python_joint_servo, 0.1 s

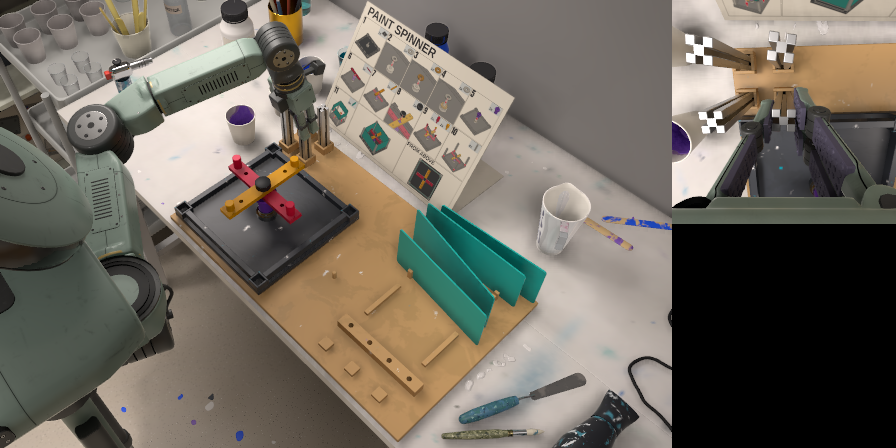R joints -73 103 80 88 82 89 -19, 761 258 125, 21 1 -98, 5 -100 0, 19. Torso joints 590. Camera 146 -634 1195, 37 48 -80, 78 -62 -1
arm.servo_j([-1.273, 1.791, 1.395, 1.528, 1.429, 1.553, -0.336])
arm.gripper.move(0.019)
torso.move(0.590)

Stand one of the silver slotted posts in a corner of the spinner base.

arm.servo_j([-1.267, 1.814, 1.377, 1.506, 1.409, 1.575, -0.327])
arm.gripper.move(0.011)
